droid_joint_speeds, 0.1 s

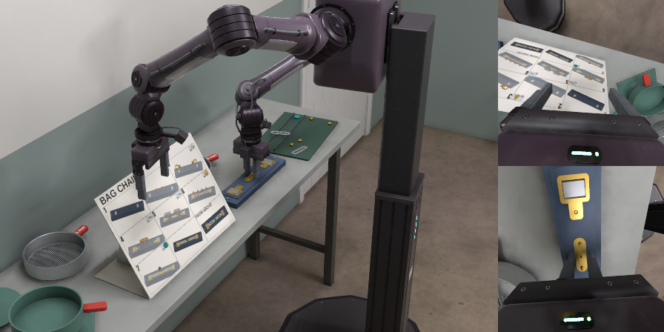R joints 34 21 -72 74 -63 -45 42, 380 -63 34, 0 0 -100, -99 16 0, 21. L joints -44 119 12 97 -53 16 117, 434 463 288, 0 0 -100, 0 100 0, 110. Torso joints 915. Base. Camera -409 1855 1259, 33 -80 -50, -93 -38 -2

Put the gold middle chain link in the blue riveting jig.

[0.00, 0.00, 0.00, 0.00, 0.00, 0.00, 0.00, 0.67, 0.00, 0.00, 0.00, 0.00, 0.00, 0.00, 0.00, 0.00, 0.000, 0.000, 0.000, 0.00]
